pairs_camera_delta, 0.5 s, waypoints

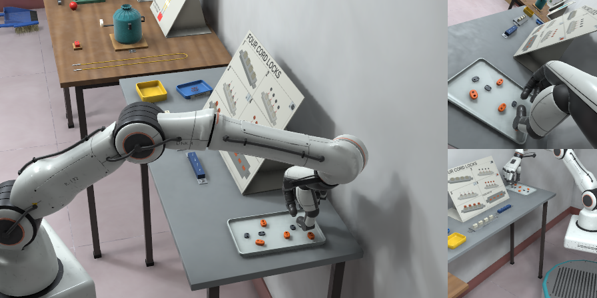R 176 170 1668, -2 84 54, -30 -52 80, 5, tips 24 47 155, 26 85 157, 8 62 106, -14 57 94, -30 56 85. Base. Camera 1077, 1 -84 -55

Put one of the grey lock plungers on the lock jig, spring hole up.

position x=-3 y=+3 z=+1 rotation rx=+0.2 ry=+0.3 rz=-0.4 grip=-1 thumb thumb_x=+0 thumb_y=+0 thumb_z=+0 index index_x=-1 index_y=+0 index_z=+0 middle middle_x=+0 middle_y=+0 middle_z=+0 ring ring_x=+0 ring_y=+0 ring_z=+0 little little_x=+0 little_y=+0 little_z=+0 | base forward=+0 left=+0 turn_left=+0.0
